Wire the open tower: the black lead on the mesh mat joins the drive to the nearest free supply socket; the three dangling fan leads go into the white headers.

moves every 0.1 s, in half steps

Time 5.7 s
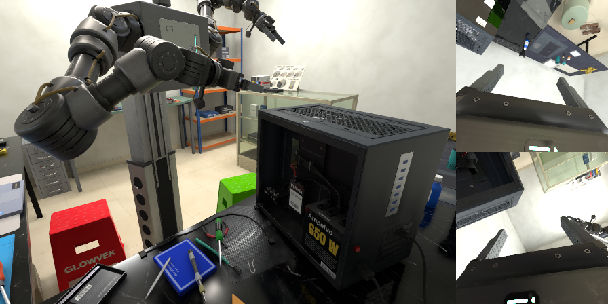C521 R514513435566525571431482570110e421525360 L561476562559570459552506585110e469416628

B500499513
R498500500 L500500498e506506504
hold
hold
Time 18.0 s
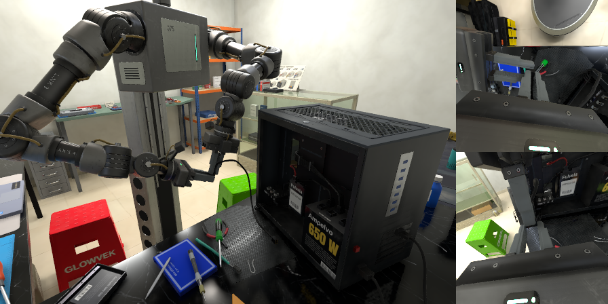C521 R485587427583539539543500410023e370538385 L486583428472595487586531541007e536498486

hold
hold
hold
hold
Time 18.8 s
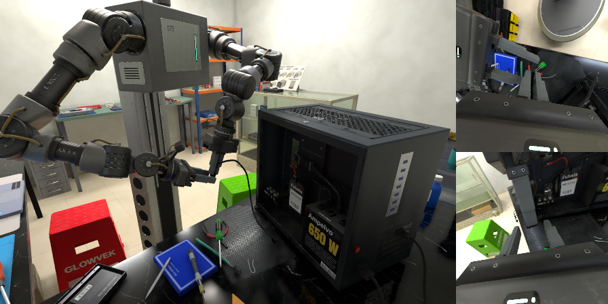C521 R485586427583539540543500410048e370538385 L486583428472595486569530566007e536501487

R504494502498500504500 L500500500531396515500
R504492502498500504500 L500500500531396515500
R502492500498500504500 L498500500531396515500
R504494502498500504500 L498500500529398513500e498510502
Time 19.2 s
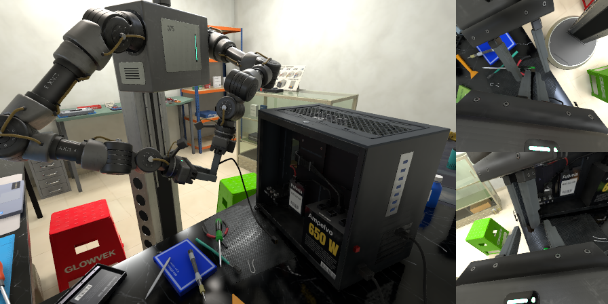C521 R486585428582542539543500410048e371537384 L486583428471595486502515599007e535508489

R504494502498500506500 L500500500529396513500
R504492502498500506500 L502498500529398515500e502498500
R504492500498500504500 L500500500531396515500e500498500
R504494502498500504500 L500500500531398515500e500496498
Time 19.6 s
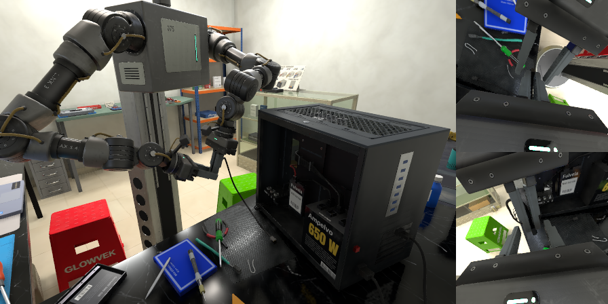C521 R486584428580546538543500410048e372537383 L486583428472595486434492575007e535508489

R504494502498500504500 L500500500531394515500e500498500
R504492502496500504500 L502498500529396515500e500500500
R504492502498500504500 L500500500529396515500e502496500
R502494502498500504500 L500500502529398515500
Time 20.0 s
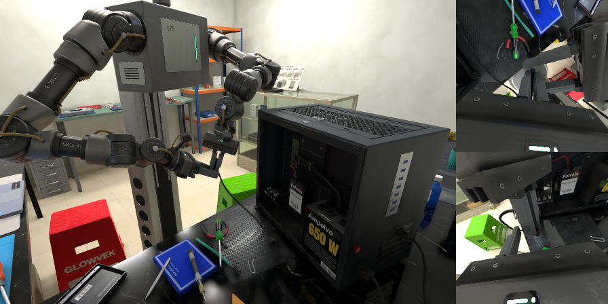C521 R487582428579549537543499410048e373537382 L486584427472595485404473506007e535508489

L502500500529404515500e500498498
L500500500520436509500
R500500502500500500460 L500500500
R500500502500500500460
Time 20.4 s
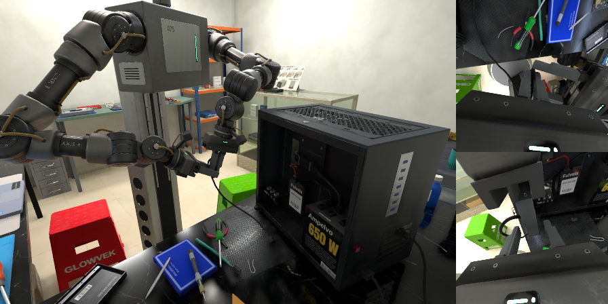C521 R487582428578550537543499410048e374537381 L486584427473595486414469459007e535508489

R502498502500500500460
R502498500500500500465
hold
hold
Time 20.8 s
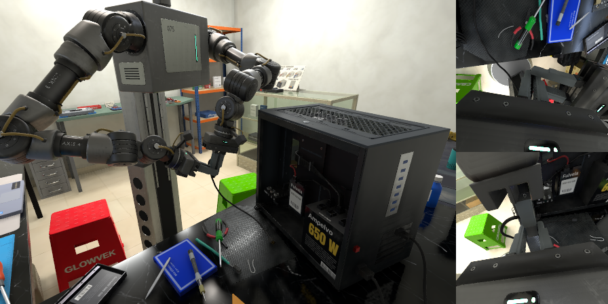C521 R487582428578550537543499410023e374537381 L486583428473595486414469459007e535508489

hold
hold
hold
R500500502
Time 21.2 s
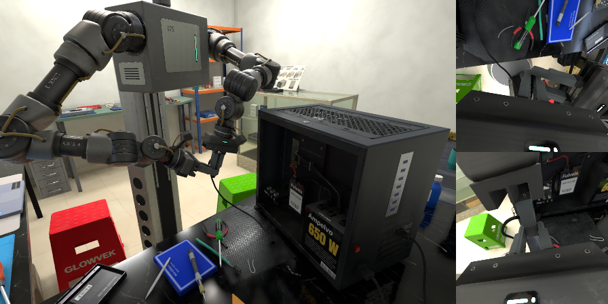C521 R487582428578550537543499410023e374537381 L486583428473595486414469459007e535508489

L500500500
R500498502
hold
hold
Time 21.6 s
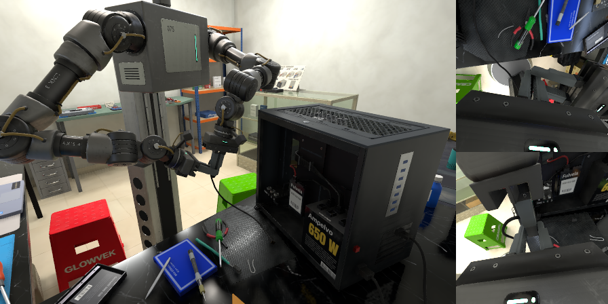C521 R487582428578550537543499410023e374537381 L486583428473595486414469459007e535508489

L500500500500500502513
hold
R500500502500498500500
hold
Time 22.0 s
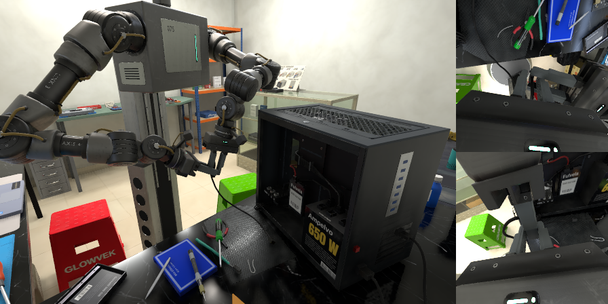C521 R487582429578550537543499410023e374537381 L486583428472595486414469459020e535508489

L502492500
L508476504
L511456517e526466507
R500500502 L515436535e541442514
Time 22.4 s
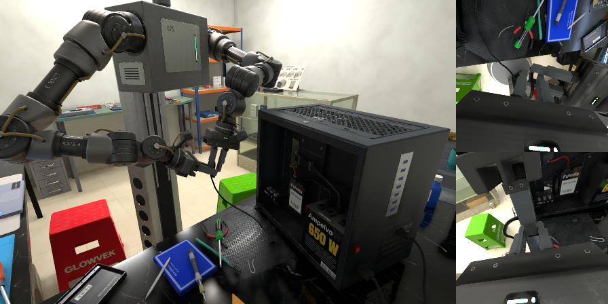C521 R487582428578550537543499410023e374537381 L487579429472595486414469459020e537505490

R508498494500500498500 L507444566502502502500e553448532
R523498483502502496500 L491476606502504504500e558476555
R548496464504502492500 L488518628502502502500e553510568
R572494445507502488500 L502548628498496494500e543534574
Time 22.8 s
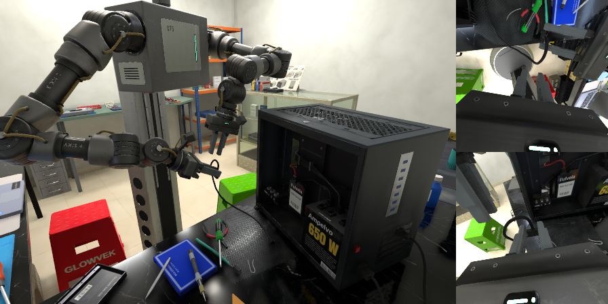C521 R492581425580547538543499410023e377538380 L487573447471595486414468460020e548500500

R591492432507502484500 L523574613497488484500
R599492430509502482500 L540592596493482476500
R605490440509502482500 L553604580491478468500
R610490453507502484500 L561608573489476466500
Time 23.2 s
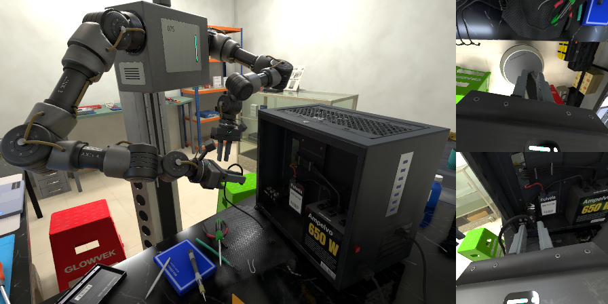C521 R512580411585535539542500409023e392543379 L494591468489597479415480452020e552512514

R613492469507502486500 L563606569488476463500
R619492479507502486500 L563608569488476463500e480590589
R611492491507502488500 L553594560489480468500e476588599
R592494498504502492500 L540568546493484476500e480562585
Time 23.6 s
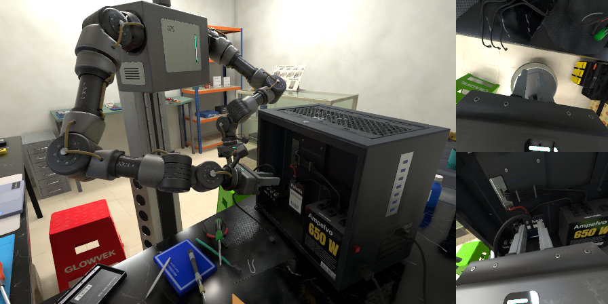C521 R536578407589524540541500409023e413549382 L506613481516595472421496439020e549529532

R564496503502502494500 L525540527497490484500e492532552
R538498504 L512516511
R514500503500502500500
R504500502
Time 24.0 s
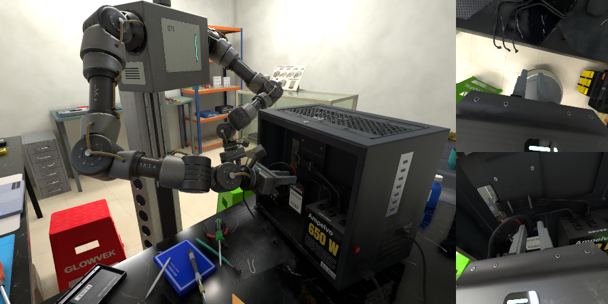C521 R546578407590521539540500408023e422551384 L510618485524593472424500436020e548533538

hold
hold
hold
hold
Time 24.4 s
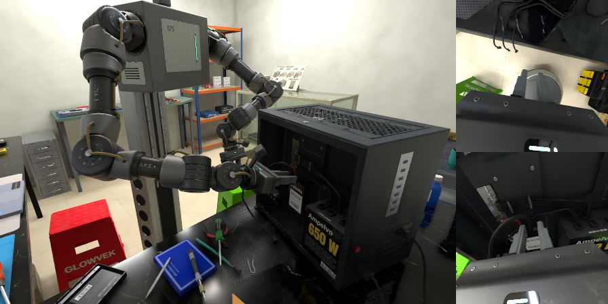C521 R546578408590521539540500408023e422551384 L510618485524593472423500436020e548533538

hold
hold
hold
R498500498
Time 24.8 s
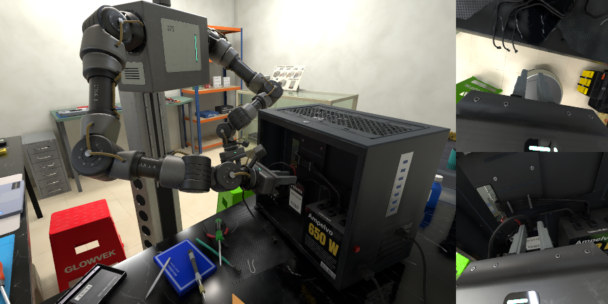C521 R546578407590521539540500408023e422551384 L510618485524593472423500436020e548533538

hold
hold
hold
R506500502504500498500
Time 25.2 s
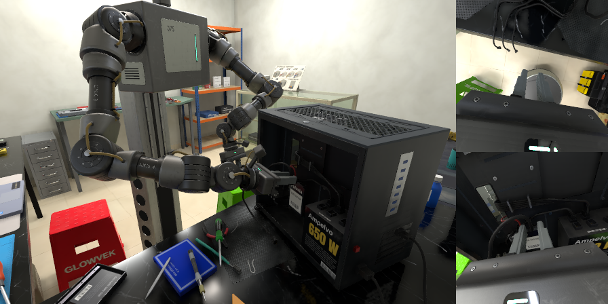C521 R546578407590521539540500408023e422551384 L510618485524593472423500436020e548533538

R514500507510500494500
R524500509517500489500
R531502513523500485500
R533502513525500485500
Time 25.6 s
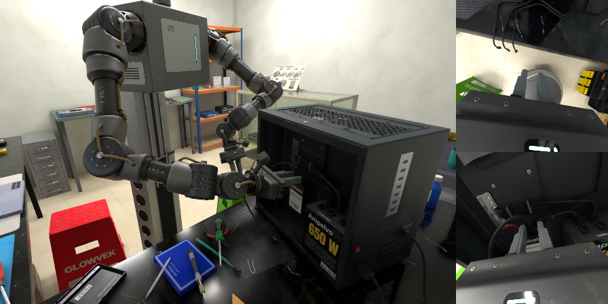C521 R550578409591511541540507409023e426553388 L510618485524593472423500436020e548533538

R533502513525500487500
R524504509516500493500
R514506505
R506506502
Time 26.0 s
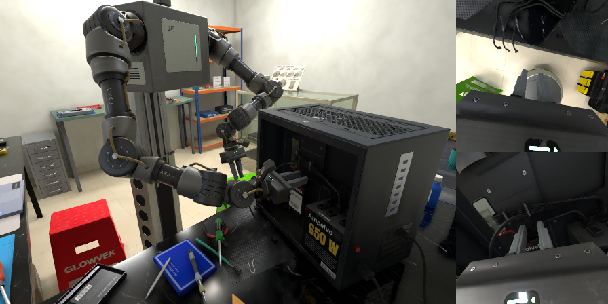C521 R555579411591500542541516410023e432555393 L510618485524593472423500436020e548533538

R502506500
R500506500
R500506498
R498504496
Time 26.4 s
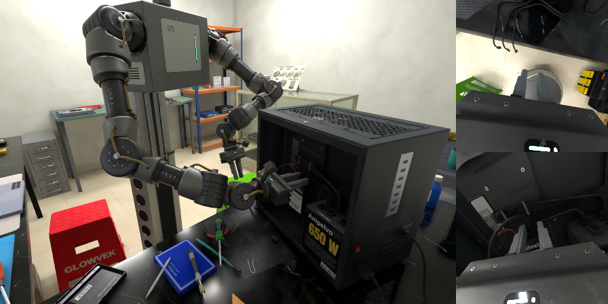C521 R555581411591500542541516410023e433555393 L510618485524593472423500436020e548533538

R494502492
R494500490
R496502490498502502500
R498502492488502505500
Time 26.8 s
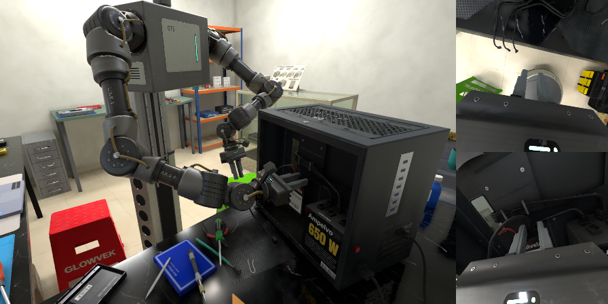C521 R555581410591501542542515410023e433554393 L510618485524593472424500436020e548533538

R500504496478502511500
R500506498471502515500
R502506500471502517500
R502506500479500513500
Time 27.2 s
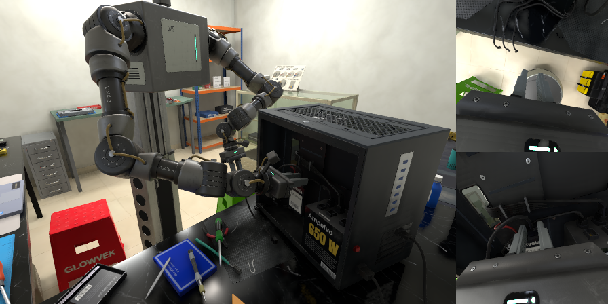C521 R556581411590518540540503408023e432553389 L510618485524593472423500436020e548533538

R502504500488500507500
hold
hold
hold
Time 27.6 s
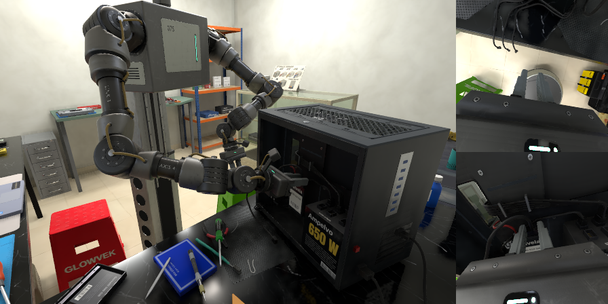C521 R556582411589521540540501408023e432552388 L510618485524593472423500436020e548533538

R500506498
R500510498
R500514498
R500518498
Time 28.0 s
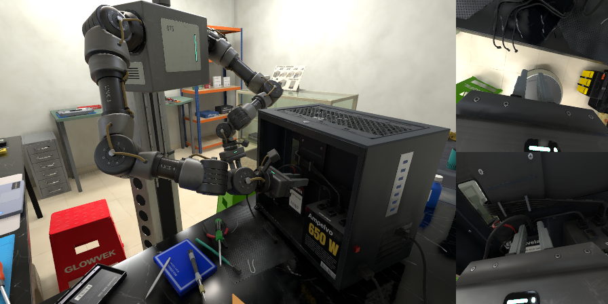C521 R556582411590520540540500409023e433552389 L509617485524593472423500436020e548533538

R500522498
R500524498
hold
hold
